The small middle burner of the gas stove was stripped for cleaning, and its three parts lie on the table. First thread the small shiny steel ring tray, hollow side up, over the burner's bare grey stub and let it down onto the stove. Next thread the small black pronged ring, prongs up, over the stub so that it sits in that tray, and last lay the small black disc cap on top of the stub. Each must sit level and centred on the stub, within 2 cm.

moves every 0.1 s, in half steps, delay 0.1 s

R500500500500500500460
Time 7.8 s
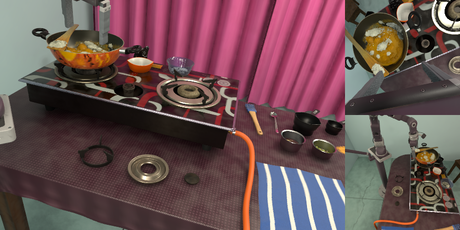C530 R446554446493597523588517456110e446466373

R507508493500502500460
R519520480502504498460
R534536465501506496500
R548548450501510494460
R556558440500512492460
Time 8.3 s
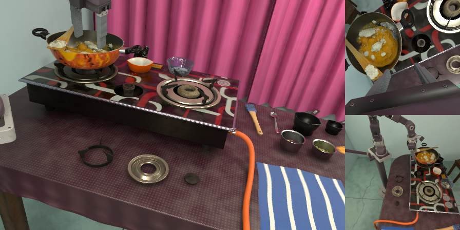C530 R451558442495597523587515453060e446466371

R563564435502512489465
R566568432502514489500
R566568430502514489500
R564568431502514489500
R563566433502512489500
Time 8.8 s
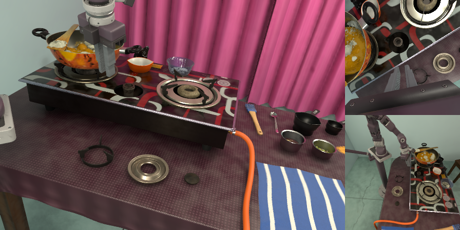C530 R466574426505597525582511444016e446466367

R556558440502512491500
R542546453501510494500
R530532464501508494500
R529524470501506494500
R533524469500506492500
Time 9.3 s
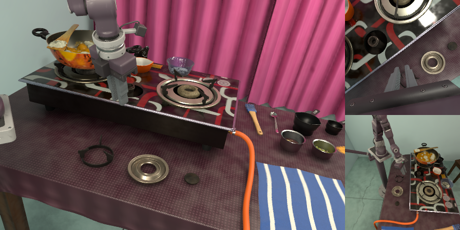C530 R476586415511596526578508438016e445466379

R545540457499508494500
R557554444500512492500
R566564432500514490500
R570568428500514488500
R570568428500514488500
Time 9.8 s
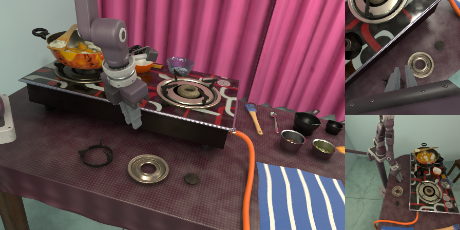C530 R488598403519595527573505432016e453474391

R568568428500516488500
R565562433500512490500
R557556438501508494500e565568488
R546542451501506496500
R532530465e532540496
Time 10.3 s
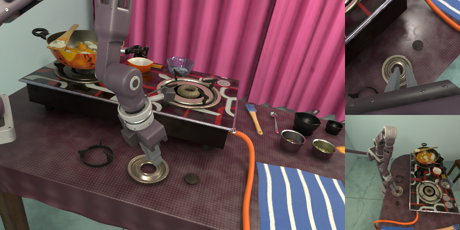C530 R503612387527593526567501426016e471491392

R519516480500504498500e515524503
hold
R502502500
hold
hold
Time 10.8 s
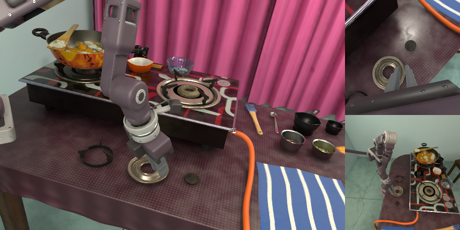C530 R506615383529592525566500425016e476497391

R507514505
R514528508e514532518
R516532507e515538524
R509524502e510532522
R504518501
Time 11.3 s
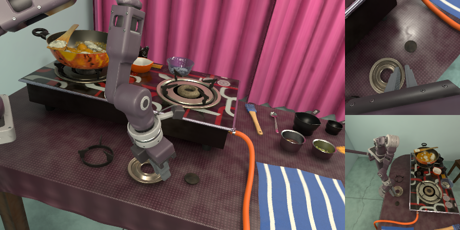C530 R509620384529592525566500424016e478501394

R500516500
R500510500
hold
R500504500
hold
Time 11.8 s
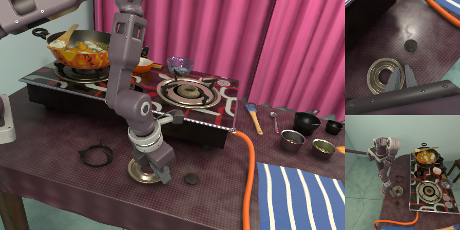C530 R509623385529592525566500424016e479505396

hold
R500500500500500500497
hold
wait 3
R500500500500500500497
hold
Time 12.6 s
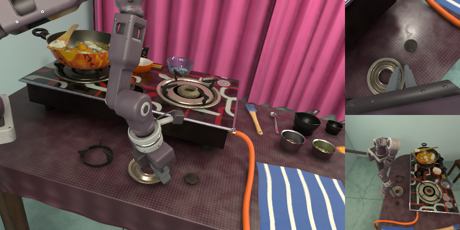C530 R509623385529592525566500424013e479505396

R500500500500500500497
hold
hold
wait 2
R500482500
R498460502
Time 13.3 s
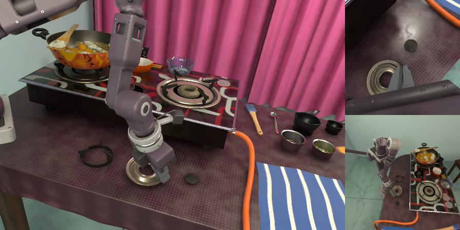C530 R509623385529592525566500424007e479505396

R494436509500498500500
R487422519500496500500
R478412535500492500500
R472410546500488500500
R465410553500486500500
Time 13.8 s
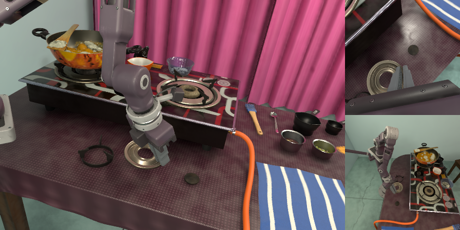C530 R506608388529592525567499426007e470490394

R462410556500484500500
R459416561500482500500
R456424567500482500500
R450438577500482500500
R446452582500482500500
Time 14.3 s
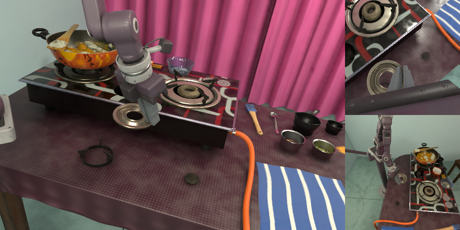C530 R497587401526592528576498435007e449471390

R446470582500482500500
R451486573502482500500
R462496556502486502500
R473500540502490502500
R486500521
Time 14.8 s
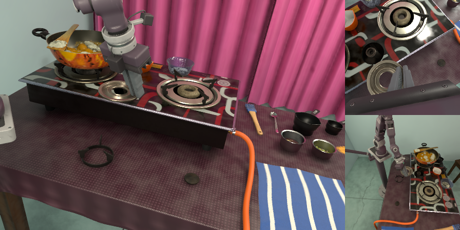C530 R486581418522592531584498446007e437465390

R494500509500498500500
hold
hold
hold
R504502520
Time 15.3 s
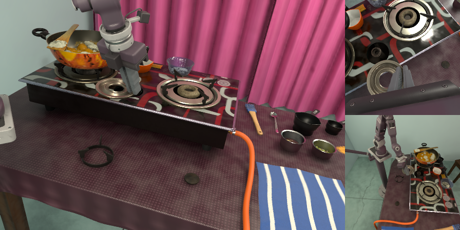C530 R484580421522592531585498448007e437465391

R508504543500500498500
R513506569
R516506584499500496500
R519504590499500496500
R519504588501500496500
